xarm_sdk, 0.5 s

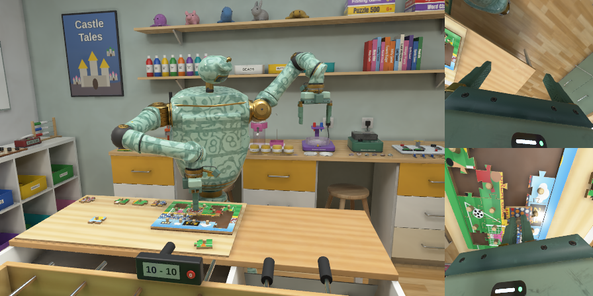R 490 -110 71, 0 0 -100, 100 -4 0, 11. L 354 415 359, 0 0 -100, 0 100 0, 110. Base. Camera 1690 -174 555, -97 14 -21, 15 99 -2
right.set_servo_cartesian([489.7, -109.7, 71.0, -179.9, -0.1, 87.9])
right.set_gripper_position(82)
left.set_servo_cartesian([353.7, 414.6, 359.2, 179.9, 0.0, -180.0])
left.set_gripper_position(850)
base.move(0.0, 0.0, 0.0)

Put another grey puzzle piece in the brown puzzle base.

right.set_servo_cartesian([513.3, -12.5, 64.7, -180.2, -0.5, 87.5])
right.set_gripper_position(0)
left.set_servo_cartesian([353.5, 414.7, 359.2, 180.0, -0.1, -180.0])
base.move(0.0, 0.1, 0.0)
